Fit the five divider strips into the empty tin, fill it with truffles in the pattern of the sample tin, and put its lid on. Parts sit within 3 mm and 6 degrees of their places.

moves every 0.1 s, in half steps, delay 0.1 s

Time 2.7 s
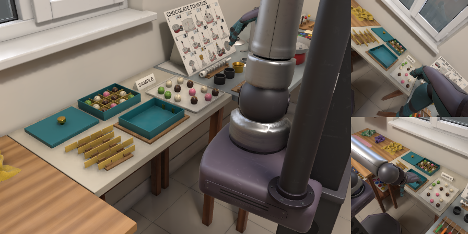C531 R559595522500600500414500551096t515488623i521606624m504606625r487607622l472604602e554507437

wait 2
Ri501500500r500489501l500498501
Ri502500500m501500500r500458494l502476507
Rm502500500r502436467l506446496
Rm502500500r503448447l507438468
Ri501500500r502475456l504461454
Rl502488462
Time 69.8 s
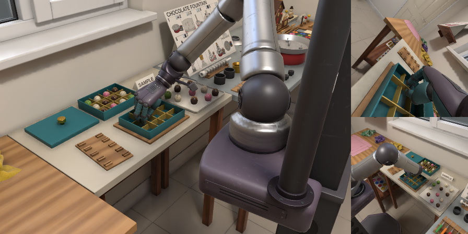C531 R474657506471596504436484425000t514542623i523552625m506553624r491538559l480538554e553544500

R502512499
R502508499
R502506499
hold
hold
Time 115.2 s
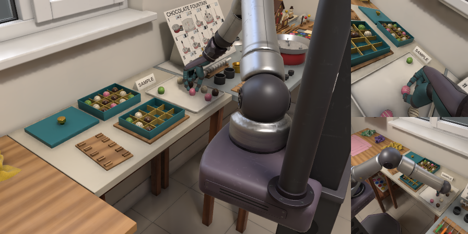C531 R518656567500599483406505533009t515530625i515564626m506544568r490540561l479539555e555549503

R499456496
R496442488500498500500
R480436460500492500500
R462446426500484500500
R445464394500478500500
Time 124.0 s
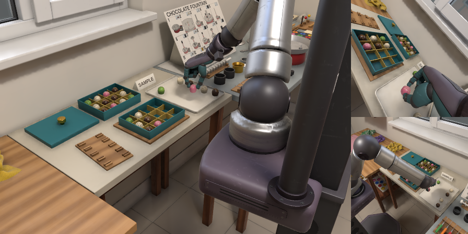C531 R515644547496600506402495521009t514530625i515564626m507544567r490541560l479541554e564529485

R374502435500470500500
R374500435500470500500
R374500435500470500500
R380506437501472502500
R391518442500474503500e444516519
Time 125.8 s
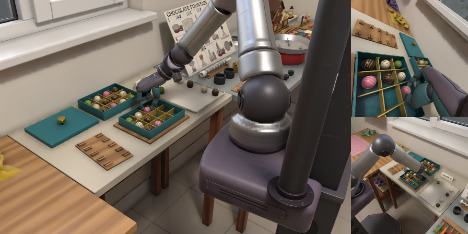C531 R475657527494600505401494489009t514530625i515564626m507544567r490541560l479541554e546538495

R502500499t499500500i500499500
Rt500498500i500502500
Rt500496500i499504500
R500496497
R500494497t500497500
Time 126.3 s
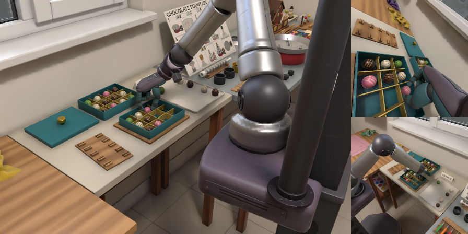C531 R475657527494600505401495488013t514527625i515566626m507544566r490541560l479541554e546538495

R500480497t500497500i500502500
R500460500
R512448516497504500500
R532450546497510500500t500501500
R555466576496516498500i500499500m500499503r500500502l500499502
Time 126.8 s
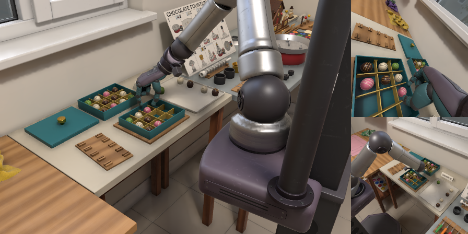C531 R476651528494600504401495489017t514524625i515569626m506544566r490541560l479541554e546534492

R572482599496520498500t500502500i500498499m500498504r499500503l500498503
R579496608493522498500r499500504
R583502610493524498500t500502499i500498499m500499503l500499503
R583504610493524498500r500500502
R583504610495524496500m500500502r500500502
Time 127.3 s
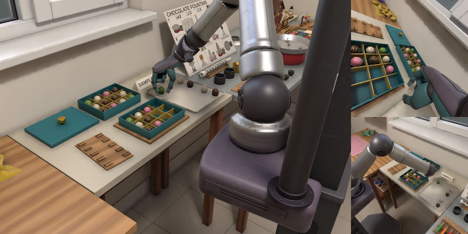C531 R490648549496600501400496504012t515527624i515567625m507542571r490541564l478539557e549536494

R581504612495524496500m500501502l501500502
R581504612495524496500
R580504610496524498500r500499501
R582504609496522498500m500501501
R572504596496520498500
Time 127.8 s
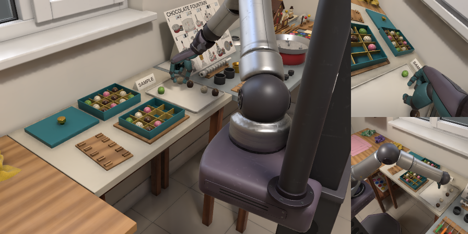C531 R507649572498600497402499521012t515528624i515567625m507543573r490541566l479539560e552545501

R557502580496516498500m500501501
R538502551499512498500
R520498527
R509498508
hold
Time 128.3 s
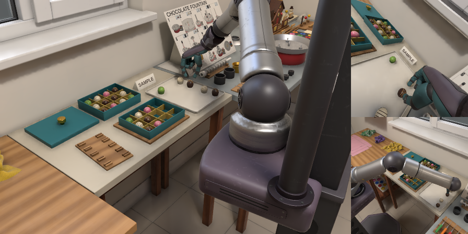C531 R517650585498600495405500531012t515528624i515567625m507543574r490540566l479539560e553555506

R500500497500500500500
hold
R500498497
R500500497t500498500i500501500
R502512499
R502526499
R502536499
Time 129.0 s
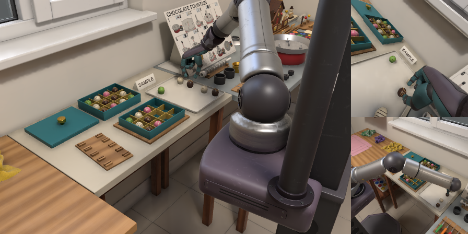C531 R517651585499600495405500531014t514526624i515567625m507544574r490540566l479539560e553556507

R500536497500500500500
R500526497
hold
hold
hold
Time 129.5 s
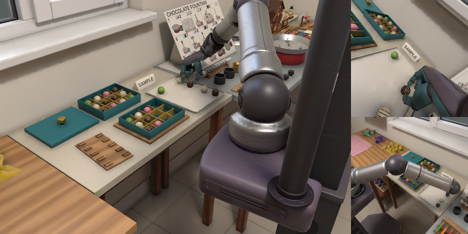C531 R517657585499600495405500531015t514526624i515567625m507544574r490540566l479539560e554560508

Rt500504500i500495500
hold
Ri500495500
Rt501500500i500498499
Rt501504499i501494498m500500498r500500498l500501498
Rt501505499m500500497r500500497l500500497
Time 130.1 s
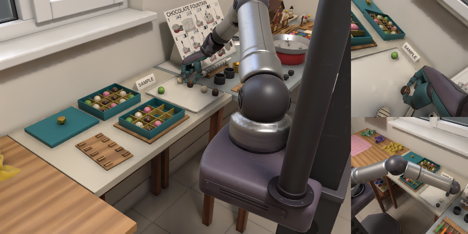C531 R517657585499600495405500531012t515527624i515564625m507544574r490540566l479539560e554560508

Rm500500497
Rt500506499m500500497r500500497l500500497
R500496497m500500497r500500497
R500492497m500500497l501501498
R500488497
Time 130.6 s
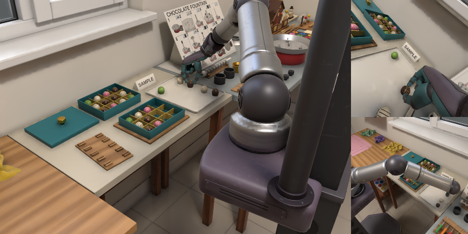C531 R517657585499600495405500531010t515529624i515563625m507544569r490540561l478539555e554560508

R502482499m500500498r500501498l500501499
R502476499e491488494
R500460497
R497446492
R483438468500496500500
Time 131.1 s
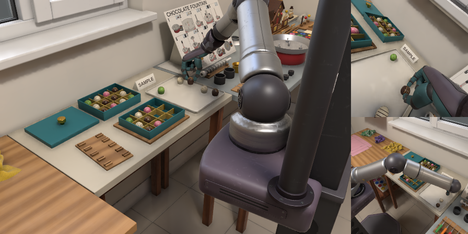C531 R517652585499600495405500531010t515529624i515563625m507544567r490541559l478540554e553557507

R469442438500490500500
R453460408500484500500
R446478388500480500500
R442492379500478500500
R440498377500478500500
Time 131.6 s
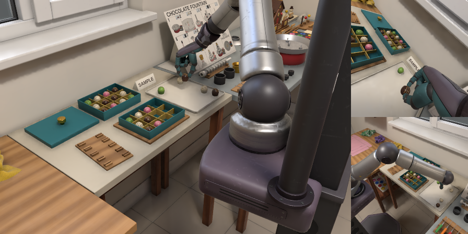C531 R509644571499600495402500522010t515529624i515563625m507544567r490541559l478540554e552544500

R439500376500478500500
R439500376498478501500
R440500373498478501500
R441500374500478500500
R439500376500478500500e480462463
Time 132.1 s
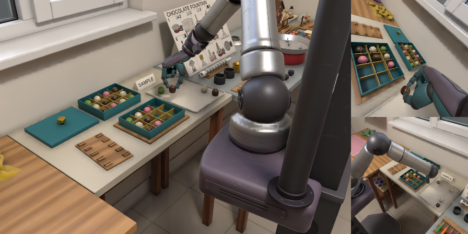C531 R496644545500600495400500507010t515529624i515563625m507544567r490541559l478540554e550534491

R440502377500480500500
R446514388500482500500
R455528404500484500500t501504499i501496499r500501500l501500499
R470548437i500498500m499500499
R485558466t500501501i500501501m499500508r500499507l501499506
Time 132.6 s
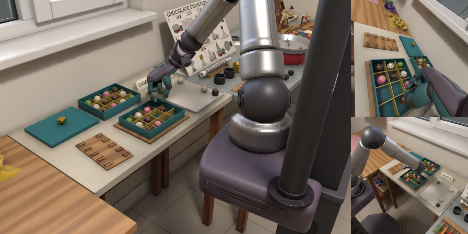C531 R485647523501600495400500493003t515533623i516559624m507544567r490541559l479540554e546528486

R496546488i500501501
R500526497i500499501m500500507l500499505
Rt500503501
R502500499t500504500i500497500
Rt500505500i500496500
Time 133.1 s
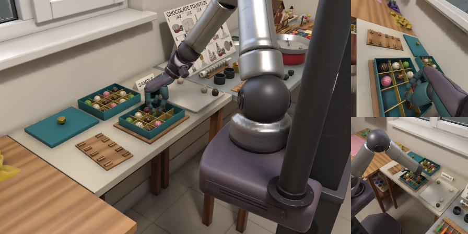C531 R484654520501600495400500492001t515535625i516558625m506543574r490540566l479539559e546532490

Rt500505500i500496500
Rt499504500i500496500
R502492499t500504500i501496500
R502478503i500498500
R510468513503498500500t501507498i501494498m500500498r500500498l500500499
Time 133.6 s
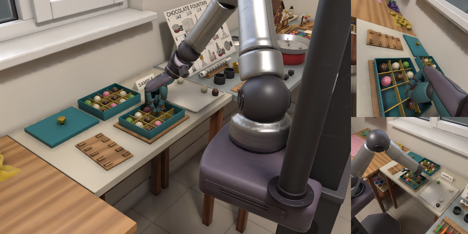C531 R484654520501600495400500492000t515541625i516554626m506543575r490540566l479539559e546532490

R520474533506496501500i501494498m500500497r500500497l501500497
R528490544508494501500t500505498i501495498m500500497r500500497
R527510542508494501500m500500497r500500497l501500497
R520520530m500500497r500501498l500501498
R511524514m500500497r500501498
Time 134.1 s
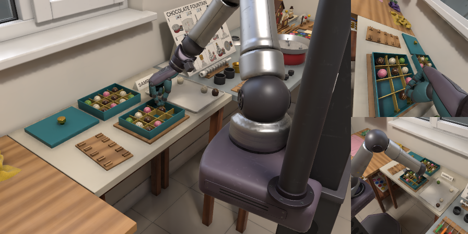C531 R488651527500600499401500489000t515542624i517553625m506544571r490540562l479539556e548531489

R505518506i500497499
hold
Ri501496499
Rt501506498i501494498m500500499r500501499l500500499
hold
Rm500501498r499501498
hold
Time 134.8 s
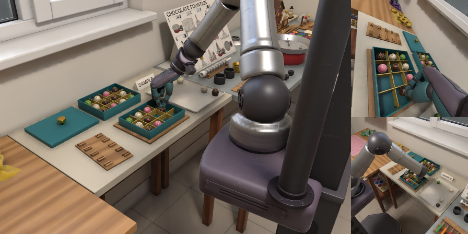C531 R488654529500600500401500489000t515542624i517553625m506544567r490542560l478540554e549534492

Rl500501499
hold
Rt500504499i500497499m500499501r500500501l501500501
Rt500499500i500501500m500498504r501498503l500500502
Rt500495500i499504500m500500504r501498504l501498505
Rt500494500i499505500m500501504r500498504
Rm500501504r500499503
Rt500496500i499504500m500500502l500500502
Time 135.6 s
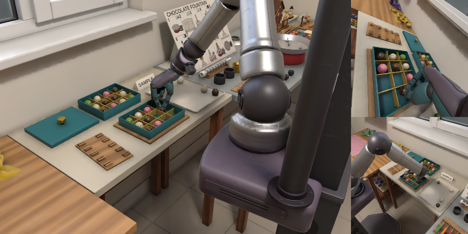C531 R488654529500600500401500489000t515537624i516556625m506544571r490539564l479539558e549534492

Rt500499500i500503500m500500502r500501502
Ri500501500
Rm500499501
Ri500499500
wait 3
Ri500501500
Rt500504499i500497499m500500499r500500499l500500499
R503498500t500501500i500500501m500500501r499500500l501500500
Rt500503499i500498499m500501500
Rt501504499i501497499m500500497r500501498l500500498
Rt500503499r500500497l500500497
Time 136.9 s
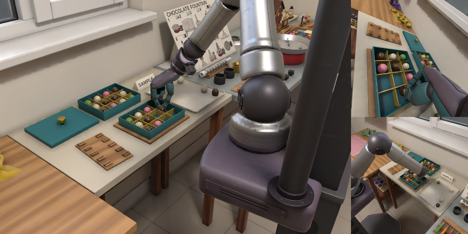C531 R489654529500600500401500489000t515537624i516557625m506543574r490540566l479539560e549534492

Rt500504499i500497499
R502500496m500500497r500500497l501500497
Rm500500497r500500497
R503500498m500500497
R506500498m500500497r500501498l500501499
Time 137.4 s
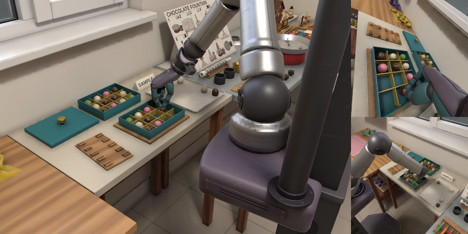C531 R489654529500600500401500489000t515540623i516554624m507544569r490540561l479539555e549534492

R507500500l500501499
R509500498
R507500500r500501499
R507500500
R507500500
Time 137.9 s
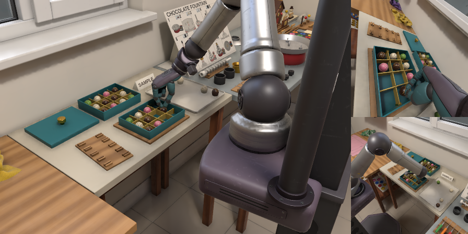C531 R490654529500600500401500489000t515541623i516554624m507544566r490541559l479540554e550534492

R509500498
R509500498
hold
hold
hold
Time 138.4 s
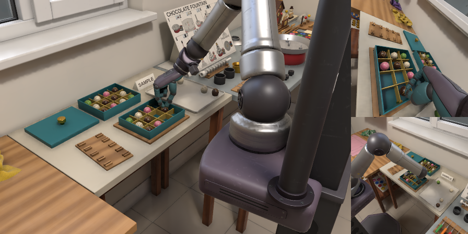C531 R491654529500600500401500489000t515541623i516554624m507544566r490542559l479540554e550534492

R502500499
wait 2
Rt500501500i500499500
Rt500496501i499503501m500500502r500500502l500500502
R502498499t500490501i499509501m500498504r500499505
Rt500488501i498512501m500500507l501498503
Rt500490501i499510501r500501503l501498503
Rr500500502
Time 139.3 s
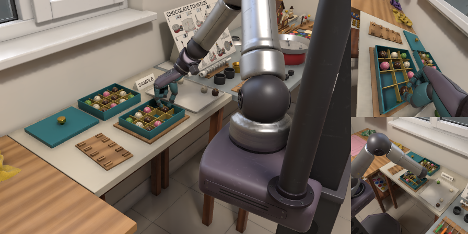C531 R491654529500600500401500489007t515531624i515563625m507543572r490541564l479539557e550534492

R500498497i500501500m499500502r500500502l500500502
Rt500498500
Rr500499501
R502496499
hold
R502494499500502497500
R500496497500504497500
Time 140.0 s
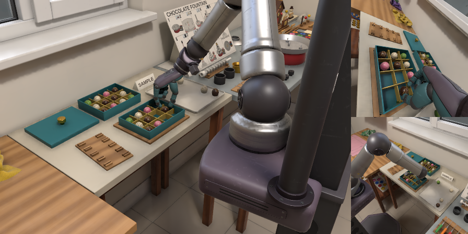C531 R491654529500600500401500489012t515528624i515566625m506543575r490540566l479539559e550534492

R499496498502506496500t499498500
R500496497502506496500t499499500
R499496498501506494500
R500496497t500501500
R498496497499506496500
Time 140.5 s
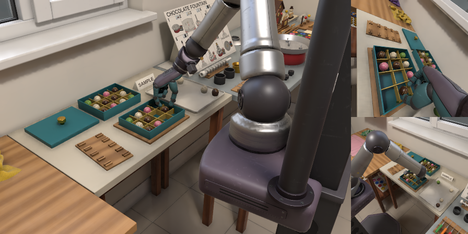C531 R491654529503600500400503493013t515527624i515566625m506543575r490540566l479539559e549532490

hold
R500496497500504497500
hold
hold
hold
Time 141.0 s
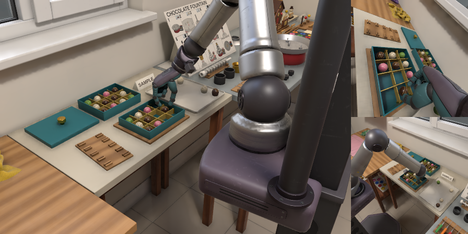C531 R491653529505600500400505495012t515528624i515566625m506543575r490540566l479539559e547531489

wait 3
R500506497
R500514497
R502518499
R502516499
R502514499
R502512499
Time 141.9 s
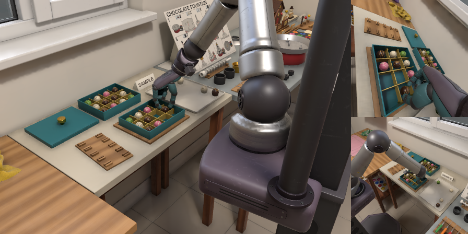C531 R491656529505600500400505495012t515528624i515566625m506543575r490540566l479539559e547533491

hold
hold
hold
Rt500499500
hold
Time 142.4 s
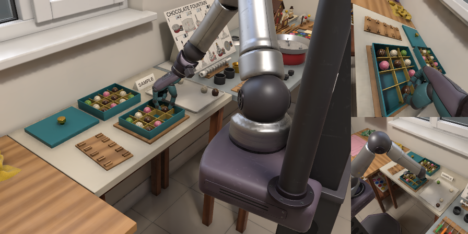C531 R491657529505600500400505495011t515529624i515566625m506543575r490540566l479539559e547534492

Rt500501500i500499500
Rt501505499i501495499m500500498r500500498l500501499
Rm500500497r500500497l501500498
Rl501500497
R500498497t500504499i500495499m500500497r500500497l501500497
R500494497m500500497r500500497
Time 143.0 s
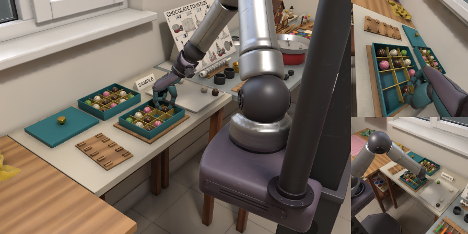C531 R491657529505600500400505495010t515530624i516565625m506543572r490540564l479539557e547534492

R500490497m500500497l500501498
R500484497t500505499m500500497r500501498
R502476499
R500464497m500501498l500501499
R498454494r499501499
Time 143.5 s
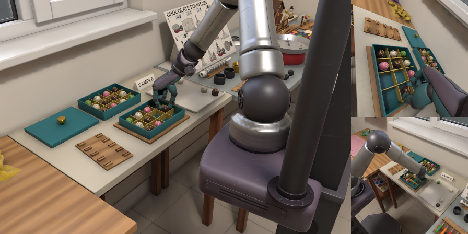C531 R491655529505600500400505495009t515530624i515564625m506544568r491541560l479540554e547532490

R486454478
R471464462
R463488450
R463512450
R474536465
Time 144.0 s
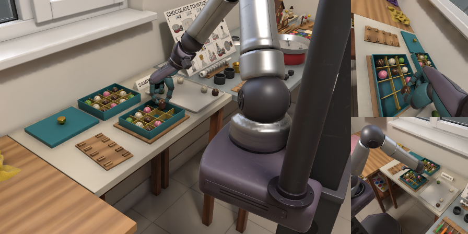C531 R487648524505600500400505495010t515530624i515564625m506545567r490541559l479541554e546527484

R486546481e490526527
R495544494
R500532497
R502518499
hold
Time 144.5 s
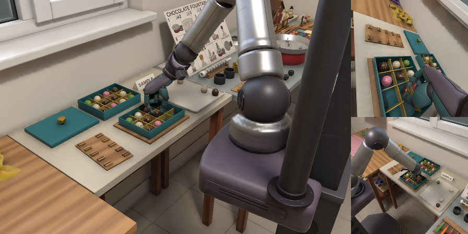C531 R484656520505600500400505495010t515530624i515564625m506545567r490541559l479541554e544531489

hold
hold
Rt500504499
R500500497t500501500i500499500
Rt500499500i500501500
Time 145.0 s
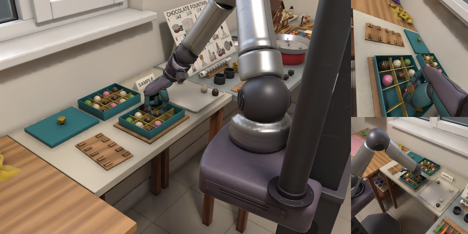C531 R484657520505600500400505495010t515530624i515564625m506545567r490541559l479541554e544532489

R500498497t500499500
R502496499i500501500
R502488499
R503470500
R508454504m500500501r500500501l500500501
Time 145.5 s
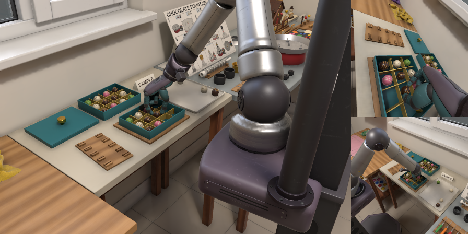C531 R484656520505600500400505495012t515528624i515565625m506545567r490541559l479541554e544531489

R528450527498506501500t500499500m500500502r500500502
R551456554496512501500i500501500m500501503r500500503l500500502
R574474582493518500500m500500502r500501503
R585488596491520502500m500500502r500500503l500500502
R591500602491520502500t500499500m500500502
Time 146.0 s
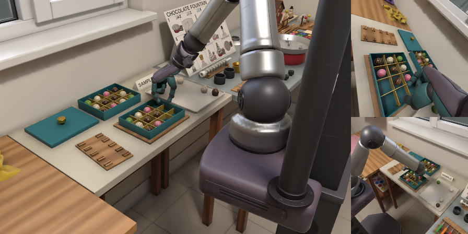C531 R492648529505600497400505502013t515528624i516567625m506545569r490542563l478541556e547528485

R592504603491520502500m500500502r500500502l500500502
R592506603491520502500m500500502r500500502e522538539
R591506602493520500500m500500502
R591506602493520500500m500500502r500499501l500499501
R590504603493520500500
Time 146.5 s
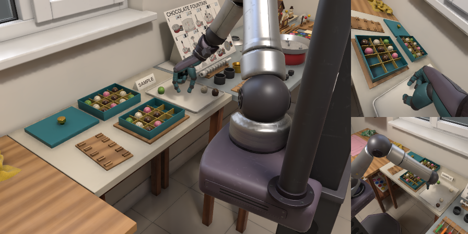C531 R511649550503600490401504516014t515527624i516567625m506544572r490541566l478541558e552535493

R591504602491522502500l501499501
R588504597493520500500m500499501
R573504580493518500500
R556502561496512501500
R534500535
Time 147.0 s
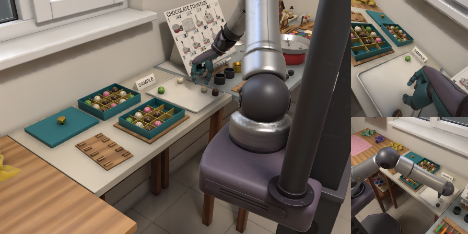C531 R528650570500599484404505529013t515527624i516567625m506543574r490540566l479540559e558546501

R516500515500504500500
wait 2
R500498497
hold
R502504499t500499500i499501500
R502518499
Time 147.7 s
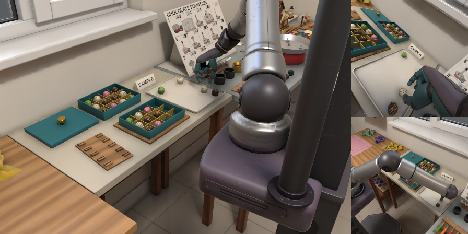C531 R531650573500599484405505531013t515527624i516567625m506543574r490540566l479540559e559550503

R499532498
R500538497
R500532497
hold
hold
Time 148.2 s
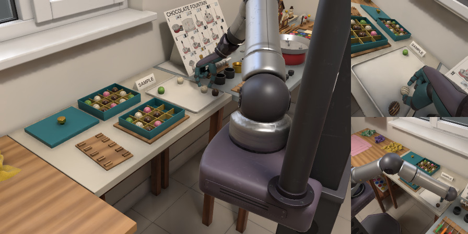C531 R531656573500599483405505531014t515526624i515567625m506543574r490540566l479540559e559553505

hold
hold
Rt500504500i500495500
hold
hold
Rt501500500
